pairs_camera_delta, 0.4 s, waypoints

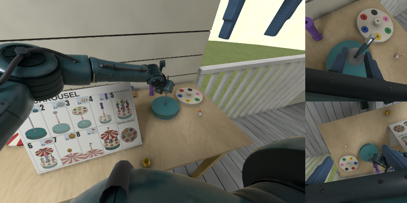R 200 -146 214, 0 74 67, -97 16 -18, 110. L 78 -67 580, 37 16 91, 84 36 -41, 38. Base. Head -14 42. Camera 497, 0 -74 -67

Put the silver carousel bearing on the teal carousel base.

R: position x=+0 y=+0 z=+0 | L: position x=-1 y=+62 z=+56 rotation rx=-0.6 ry=+0.4 rz=+0.4 grip=-10 | base forward=-1 left=+0 turn_left=+0.0
